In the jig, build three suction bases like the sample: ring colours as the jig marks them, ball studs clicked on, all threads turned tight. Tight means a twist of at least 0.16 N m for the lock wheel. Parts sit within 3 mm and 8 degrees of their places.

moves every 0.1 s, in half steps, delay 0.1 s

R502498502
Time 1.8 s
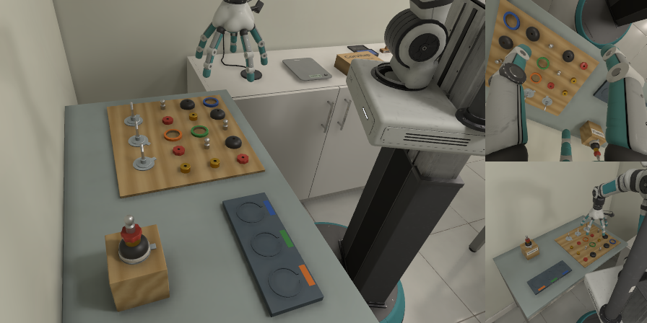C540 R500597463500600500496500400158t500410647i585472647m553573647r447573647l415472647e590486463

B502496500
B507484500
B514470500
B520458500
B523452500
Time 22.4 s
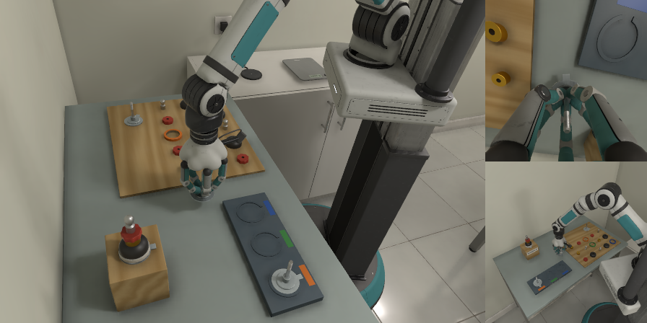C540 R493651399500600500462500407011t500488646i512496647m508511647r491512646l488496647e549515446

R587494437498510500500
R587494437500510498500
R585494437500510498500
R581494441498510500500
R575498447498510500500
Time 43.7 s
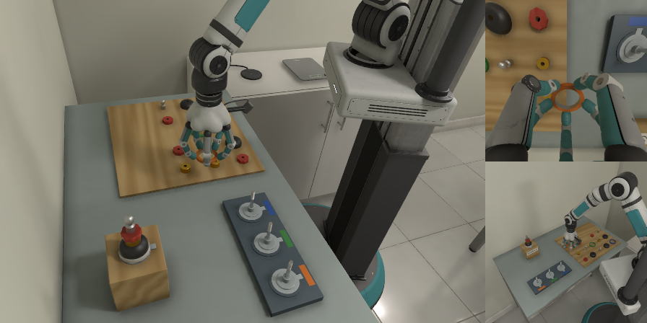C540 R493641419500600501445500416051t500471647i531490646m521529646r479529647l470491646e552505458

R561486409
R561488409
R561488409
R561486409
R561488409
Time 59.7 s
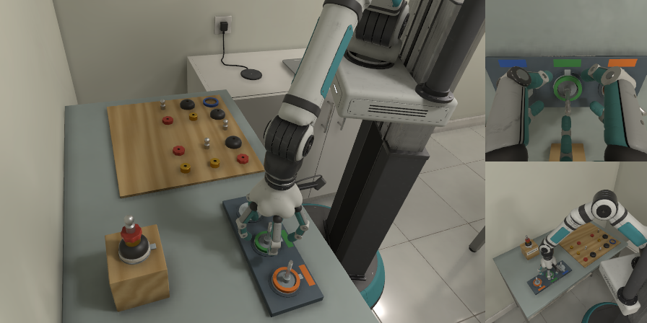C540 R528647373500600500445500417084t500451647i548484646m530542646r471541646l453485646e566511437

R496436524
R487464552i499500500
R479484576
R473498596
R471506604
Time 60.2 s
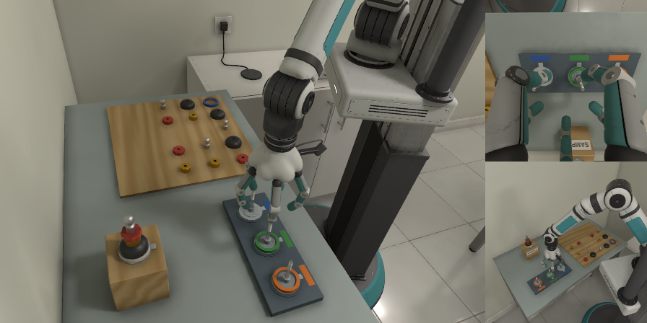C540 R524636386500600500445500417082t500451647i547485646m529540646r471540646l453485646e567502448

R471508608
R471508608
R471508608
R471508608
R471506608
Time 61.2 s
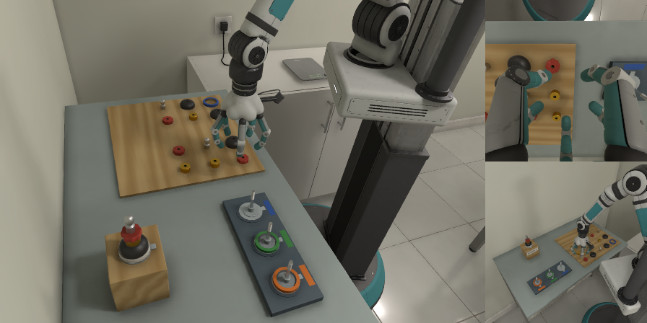C540 R508641443500600500445500417082t500451647i547485646m529540646r471540646l453485646e559495473

R471506608
R471506608
R473508608
R471508608
R471508606
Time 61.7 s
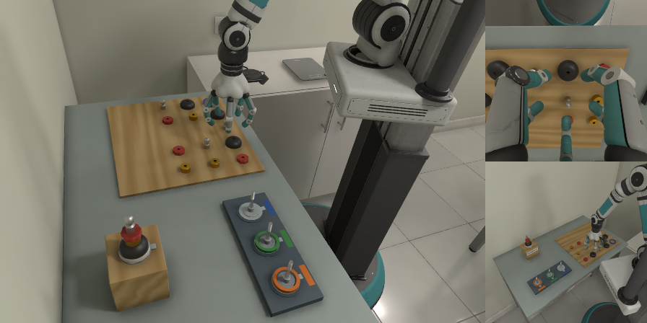C540 R500643472500600499445500417082t500451647i547485646m529540646r471540646l453485646e554496485

R471508606
R469508608
R471508608
R471508608
R471508606
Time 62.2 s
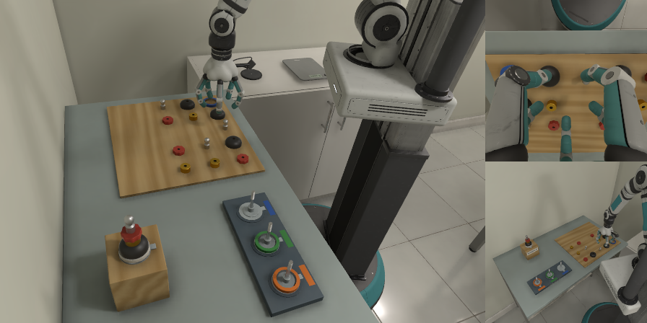C540 R491646501500600499445500417082t500451647i547485646m529540646r471540646l453485646e548500498

R473512602
R475518592
R483526566
R490530538
R498526516
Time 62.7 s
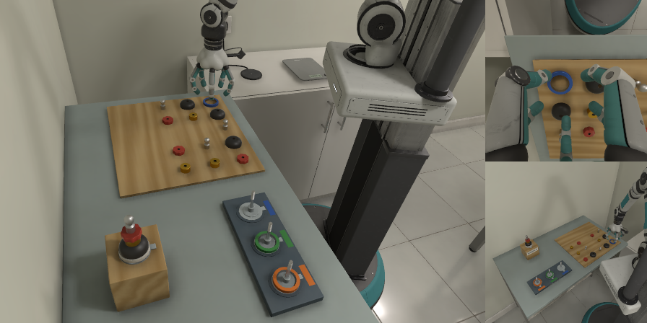C540 R485651523500600500445500417082t500451647i547485646m529540646r471540646l453485646e541506508

R500516506
R502506502500500500500
R502502500
hold
R502498500
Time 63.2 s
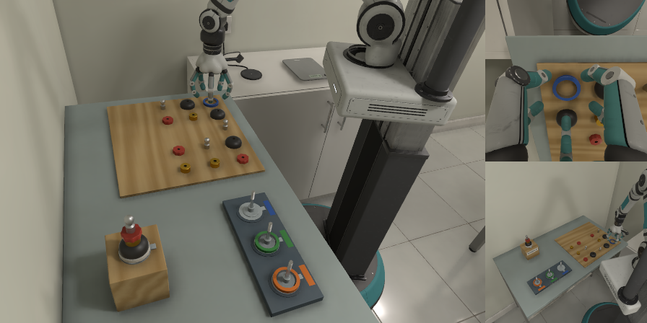C540 R484655525500600500445500417082t500451647i547485646m529540646r471540646l453485646e540508509

hold
hold
hold
R502498498
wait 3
R502514502t500504500i497501500m498498500r502497500l503501500
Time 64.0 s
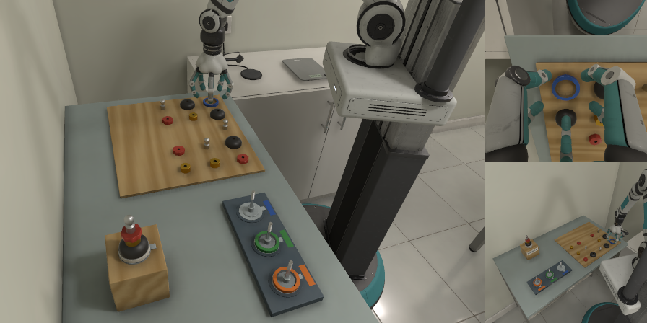C540 R484655524500600500445500417082t500451647i547485646m529540646r471540646l453485646e540508509

R502528502t500505500i496501500m498496500r503496500l505501500
R502530502t500505500m498496500
R502524500t500505500i496501500m498496500r503496500l505501500
R502516500t500505500i496502500m497497500r503496500l504502500
R502510500t500505500i496502500m497497500l504502500
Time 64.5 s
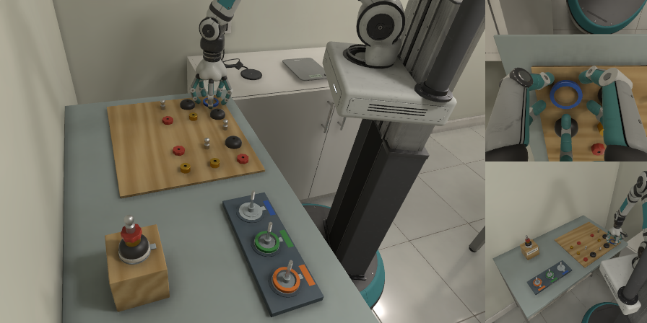C540 R485662524500600500445500417070t500458647i542486646m526535646r475535646l459487646e536512510

Rt500505500i496501500m497497500r502496500l504502500
Rt500505499i496501500m498497500r502496500l504501500
Rt500506500i496501500m498497500r502496500l504501500
Rt500505500i496501500m498497500r503497500l505501500
Rt500504500i496501500m498497500r503497500l505502500
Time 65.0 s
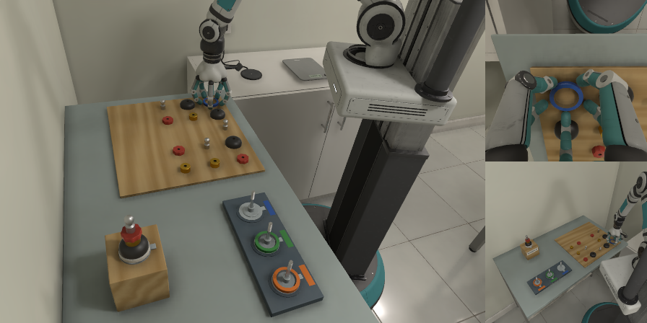C540 R484662525500600500445500417057t500466647i536488646m523531646r478530646l462488647e536512510

Rt500505500i496501500m498497500r503497500l505502500
R502502500t500505500i496501500m498497500r503496500l505502500
R502504500t500499500i496501501m498497501r499500500l506502500
R504508500t500499500i501500501m501501501
R504510500i501500500m501501500l506502500
Rl507503500
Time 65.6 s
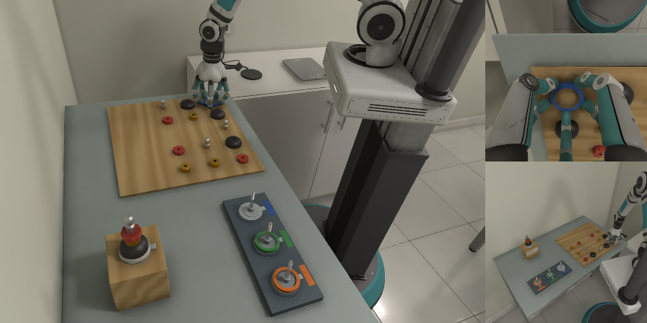C540 R484662525500600500445500417054t500467647i533489647m521529647r478529647l465488647e536512510

hold
Rl507503499
Rl507503499
R506510496498498498500
R506504498
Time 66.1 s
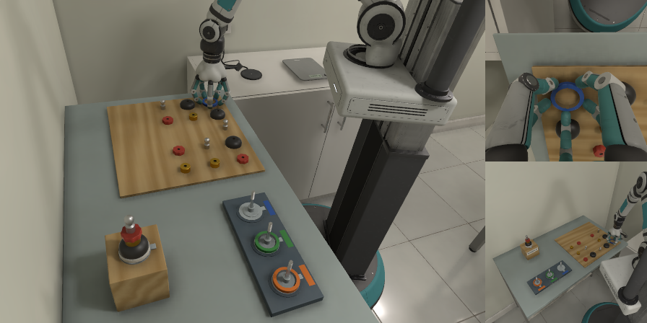C540 R484662525499600501445500416055t500467647i535489647m522530647r478529647l467488648e536512510

R506498498
R506496498l507503499
R504492498t500502499r501500500l502501499
R502474500t500505498i494501498m496495498r504496498l506502497
R504454496t500508497i490503497m493491497r506492497l510503496
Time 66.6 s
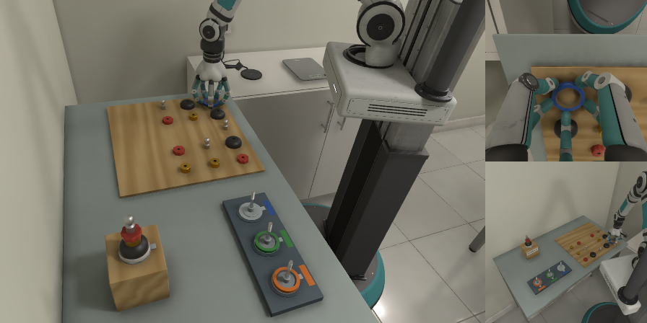C540 R484660524500600500445500416054t500469646i535489647m523530647r479529646l471491647e537511510

R508448478t500509496i487504495m491489495r508489495l513504494
R514454456t500508497r507491496
R521468428
R527480408
R529486398
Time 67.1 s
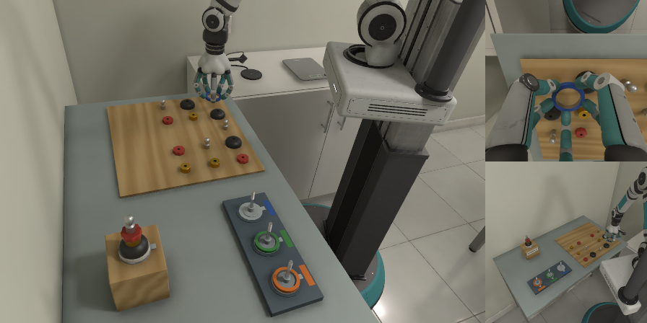C540 R488650510500600500445500416051t500470646i533490646m522529646r480527646l472491646e545502501

R531486396
R531486396
R531488396
R529488396
R529488398
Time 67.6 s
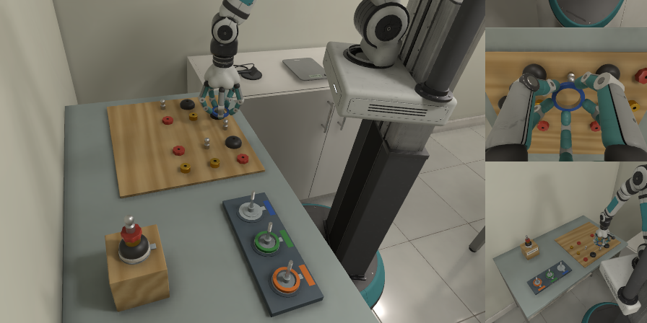C540 R496647481500600501445500416051t500470646i533490646m522529646r480527646l472491646e551498487

R531486398
R531486398
R529486398
R529486396
R529486396
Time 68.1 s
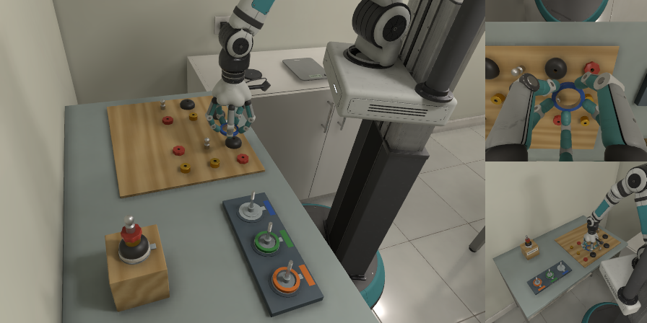C540 R504643453500600501445501416051t500470646i533490646m522529646r480527646l472491646e557496475

R529486398
R531488398
R529488398
R529486398
R529486396
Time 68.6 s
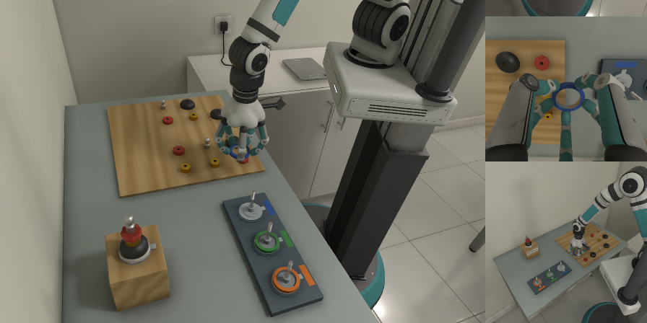C540 R511640425500600501445500416051t500470646i533490646m522529646r480527646l472491646e561497463

R531488398
R529488400
R525498412
R521514430
R514538456
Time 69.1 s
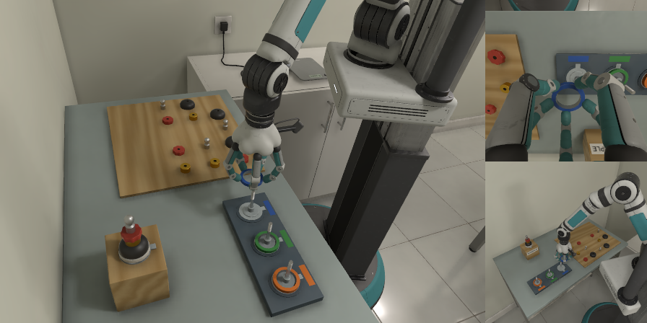C540 R518640400500600501445501416051t500470646i533490646m522529646r480527646l472491646e563502451

R508556478
R504558494
R502548500
R502532504
R502518504
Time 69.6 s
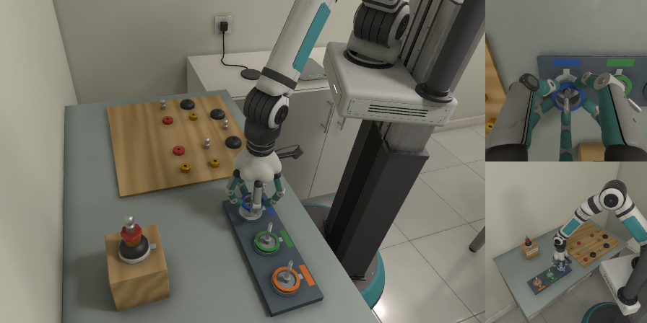C540 R519653396500600500445500416051t500470646i533490646m522529646r480527646l472491646e559509444

R502506502
hold
hold
hold
R500504504
R500512506
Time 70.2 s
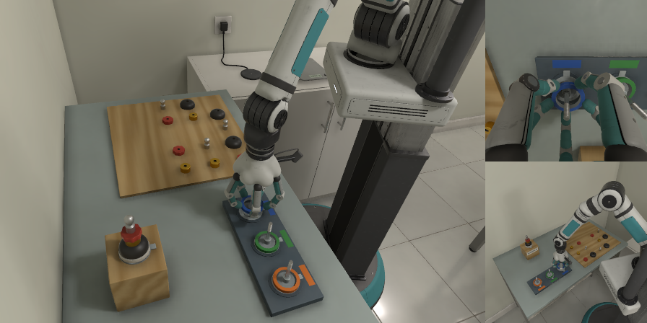C540 R519655396500600500445500416051t500470646i533490646m522529646r480527646l472491646e558510443

R500516504i488503496m493489496r508493497
R502516502
R502514502
R502512502
R502508502
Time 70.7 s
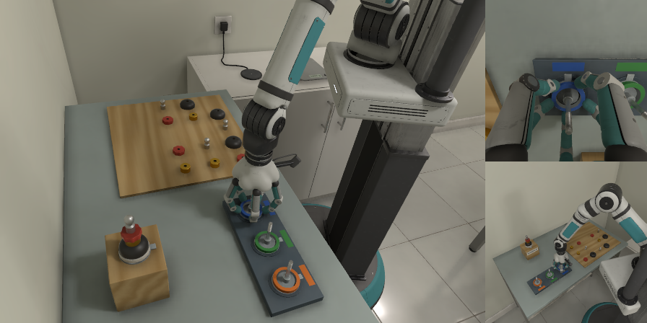C540 R519659397500600500445500416051t500470646i533489646m523529646r481528646l472491646e556513442

R502504502m491490495r506492496
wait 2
Rt500504499i494502498m496495498r503496499l506502498
R502500502t500501500i500500501m501500500r501500500l501500500
Rt500499500i501500500r500501500l499500500
R502498502m501500500r500501500
R502500502t500499500i501500500m500501500r500501500l499500500
Rt500499500i501500500m500501500r499501500l499500500
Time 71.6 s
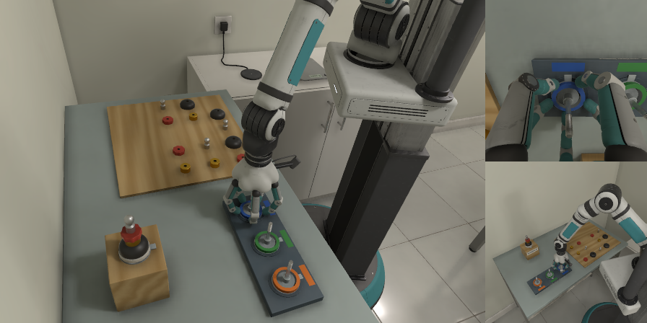C540 R519660397500600500445500416055t500468646i535489646m524530646r480529646l470491646e556513442

Rt500494500i505498500m503504500r497504500l495498500
R502494502t500489500i510497500m505508500r494507500l487495500
R502476502t500487500i514495500m507512500r493509500l482494499
R502450502i509497500m504508500r495506500l487496500
R502424502i502499500m501503500r498503500l495498500
R502410504i498501500m499499500
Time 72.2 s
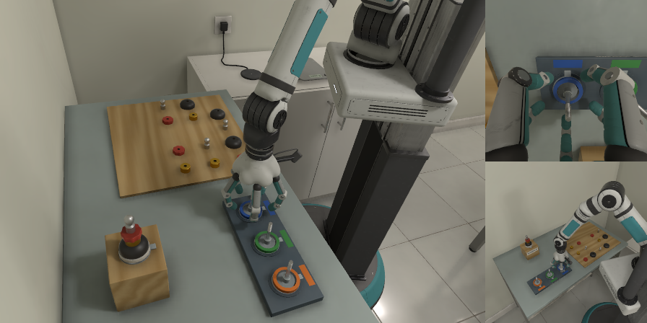C540 R519650397500600500445500416079t500454646i547485646m529540646r473538646l455485646e560507446

R500420512i497501500m498497500
R498442524m498497500
R492470548
R487490572
R485506592
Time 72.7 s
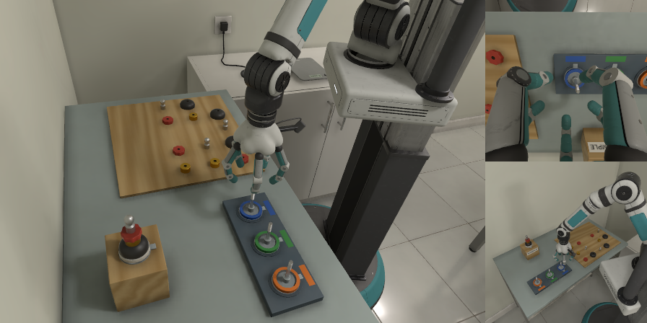C540 R517638406500600500445500416076t500454646i544485647m527537646r473538646l456485646e564499456

R483514604
R483520608
R483520606
R483518606
R483516606
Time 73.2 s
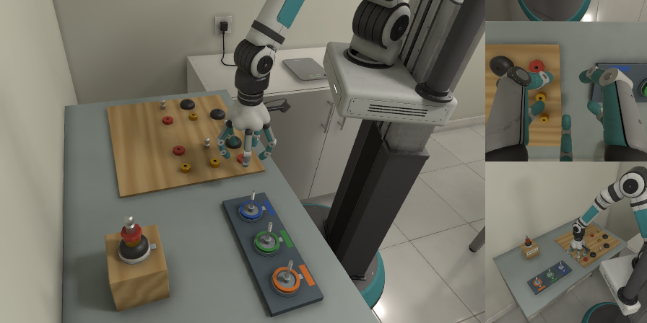C540 R512643434500600499446500416076t500454646i544485647m527537646r473538646l456485646e560496467

R483518606
R483520606
R485522602
R487524592
R491528568
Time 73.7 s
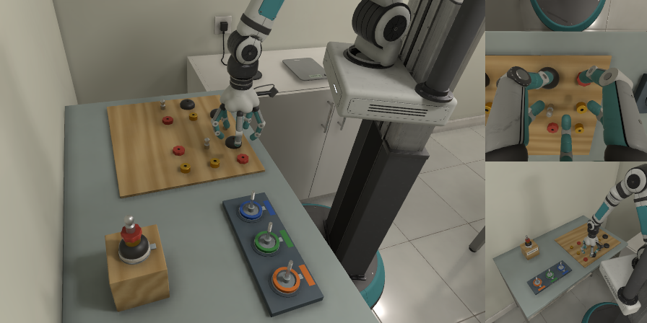C540 R507649461500600499445500416076t500454646i544485647m527537646r473538646l456485646e554497477

R494530540
R498524518
R500514508
R502506504
hold
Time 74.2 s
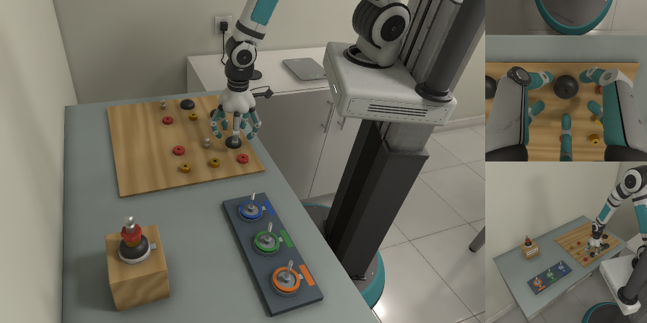C540 R506654467500600500446500416076t500454646i544485647m527537646r473538646l456485646e549500479

hold
hold
R502512500t500503500i497501500m498498500r501497500l503501500
R502528502t500504500i495502500m497496500r502496500l504502500
R502532502t500504500
R502526502t500504500i495502500m497496500r503497500l504502500
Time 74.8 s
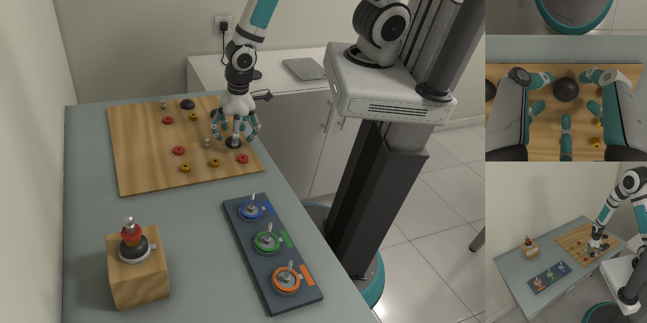C540 R506658467500600500445500416071t500457646i541487647m525535646r474535646l458486646e545503478

R504516502t500504500i495501500m497496500r503497500l504501500
R502508502t500504500i495501500r503497500l504501500
Rt500504500i495501500m497496500r502497500l504501500
R502500502t500504500i496502500m497496500r502497500l504501500
Rt500504500i496502500r502497500l504501500
